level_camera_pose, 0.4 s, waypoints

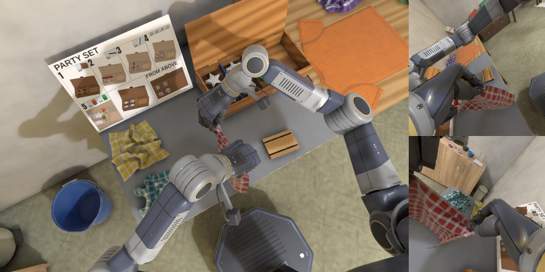R 10 728 280, -7 98 -19, -89 -14 -43, 0, tips 19 38 125, 25 50 126, 8 47 126, -10 43 56, -22 42 51. L 95 675 136, 10 99 6, -85 12 -51, 0, tips 15 -41 125, 24 -51 126, 7 -50 127, -10 -43 56, -22 -42 51. Base. Camera 946, -1 95 32, 100 1 0
R503682320493598481411486457000t500500500i500500500m500500500r500500500l500500500 L524669284510599506415512449000t500500500i500500500m500500500r500500500l500500500 B500500500

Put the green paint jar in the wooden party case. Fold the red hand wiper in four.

R508688316498596472407488466000t498519493i497490496m498493496 L522665284515599495410512458000t502482493i497510497m498509495
